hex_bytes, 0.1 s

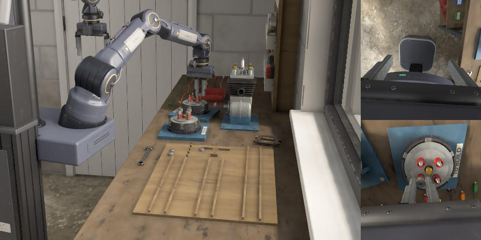R 88 571 2111, 0 100 0, -94 0 35, 18. L -347 377 1996, 0 100 0, 94 0 -33, 110. Base. Camera 668, 0 31 95, 100 0 0

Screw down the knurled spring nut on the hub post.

8008008007F580080DB3A800800800800800800000800800800
